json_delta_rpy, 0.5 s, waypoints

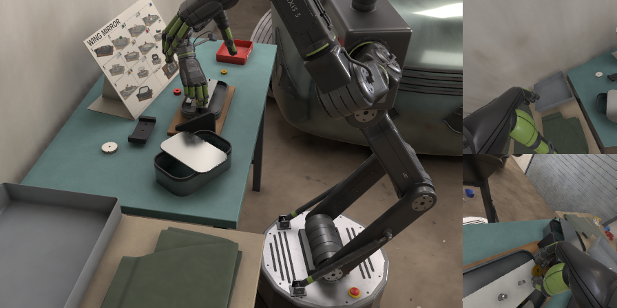R 465 -151 897, -1 0 -100, -31 95 0, 22, tips 16 32 124, 24 71 125, 6 67 125, -10 41 66, -22 39 60. L 460 382 1353, 0 0 -100, -100 0 0, 96, tips 15 12 123, 21 -106 124, 4 -106 125, -13 -107 122, -28 -104 102. Base. Camera 474 1226 1791, -7 -77 -63, -100 8 1

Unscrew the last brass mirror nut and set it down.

{"right": {"position": {"x": 1.7, "y": 3.9, "z": 0.4}, "rotation": {"roll": 0.3, "pitch": -0.5, "yaw": 55.7}, "grip": 0.04, "thumb": {"thumb_x": 0.3, "thumb_y": 12.5, "thumb_z": -4.4}, "index": {"index_x": -0.5, "index_y": -6.5, "index_z": -1.0}, "middle": {"middle_x": -0.2, "middle_y": -6.4, "middle_z": -2.2}, "ring": {"ring_x": 0.0, "ring_y": 0.0, "ring_z": -5.0}, "little": {"little_x": 1.4, "little_y": 0.0, "little_z": -3.9}}, "left": {"position": {"x": -0.1, "y": 0.6, "z": 0.0}, "rotation": {"roll": 0.0, "pitch": -0.1, "yaw": 0.0}}}
